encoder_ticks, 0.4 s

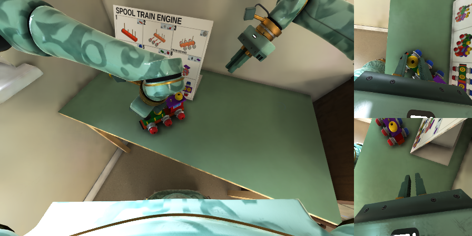R joints 105 45 -81 78 -97 103 -99, 602 -209 160, -9 50 -86, 98 18 0, 13. L joints 122 15 -107 120 -138 126 119, 451 114 112, 25 44 -86, 87 -49 1, 29. Torso joints 172. Base. Camera 213 -1 447, 51 -1 -86, -1 -100 0
3239,2561,1132,2936,943,3222,918,13,3431,2224,830,3415,482,3478,3400,29,172,0,0,2048

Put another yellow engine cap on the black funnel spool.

3239,2561,1132,2936,943,3222,918,13,3426,2223,827,3413,477,3475,3403,0,172,0,0,2048
